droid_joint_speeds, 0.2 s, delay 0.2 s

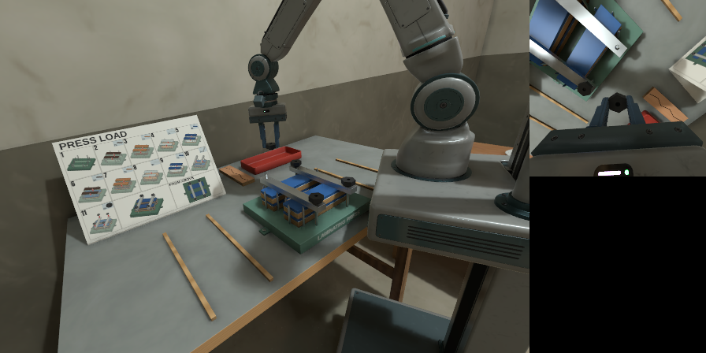R joints 3 21 4 117 -2 41 -107, 492 1 173, 0 0 -100, 95 33 0, 30. Torso joints 584. Base. Camera 139 666 404, 46 -78 -42, -88 -46 -10

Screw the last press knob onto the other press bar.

[-0.18, -0.04, 0.17, 0.07, -0.08, -0.03, -0.05, 0.85, 0.000, 0.000, 0.000, 0.00]
